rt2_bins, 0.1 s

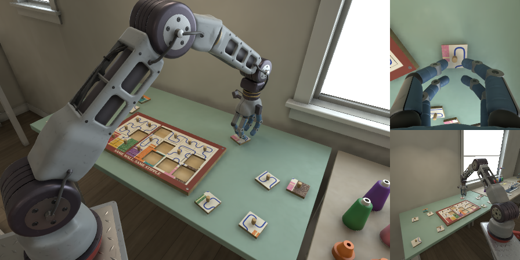R 490 -632 50, 0 0 -100, 18 -98 0, 24, tips 18 -20 147, 18 20 147, -18 19 147, -18 -20 147. Base. Camera -123 -160 604, 74 -32 -59, -39 -92 1

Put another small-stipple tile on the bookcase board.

0 128 128 125 128 128 128 208 128 129 128 128 127 128 128 128 128 128 128 128 128 128 128
